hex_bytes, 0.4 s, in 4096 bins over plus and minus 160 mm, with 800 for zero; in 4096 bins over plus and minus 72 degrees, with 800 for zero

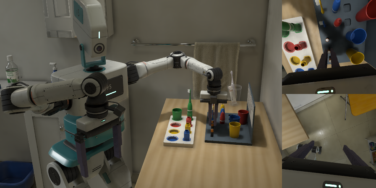R -143 566 915, 0 100 0, -67 0 -74, 128. L 337 751 1559, 0 100 0, 98 0 -21, 13. Base. Camera 816, -1 35 94, 100 4 0

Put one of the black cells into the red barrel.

80080080080080080000089B6455197FA7FC84CEFE800800800
